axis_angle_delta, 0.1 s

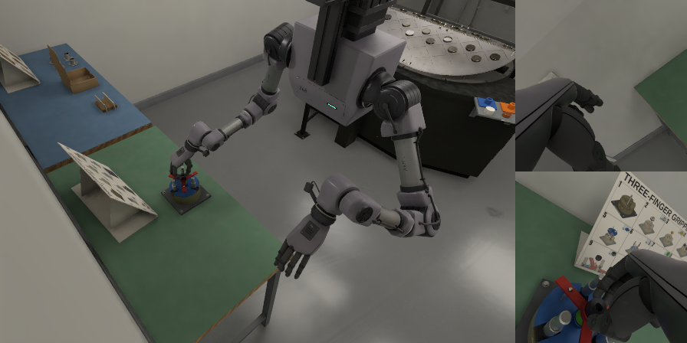R 403 -396 142, 1 1 -100, 97 -25 1, 20, tips 14 28 125, 22 64 125, 5 63 125, -12 42 56, -28 40 51. L 440 270 409, 0 0 -100, -100 0 0, 96, tips 15 12 123, 26 -105 124, 5 -106 125, -16 -106 122, -40 -102 103. Base. Camera 845 500 1193, -49 -48 -72, -74 67 5

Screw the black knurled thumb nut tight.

right position: 0.1 0.0 -0.1; rotation: -0.03 0.00 -1.00 27.5; gripper: 0.5; thumb: 0.4 2.5 -0.9; index: -0.1 -1.2 -0.4; middle: 0.0 -1.2 -0.5; ring: 0.0 -0.1 0.0; little: 0.0 0.0 0.0
left position: 0.0 0.0 0.0
base: 0.0 0.0 0.0
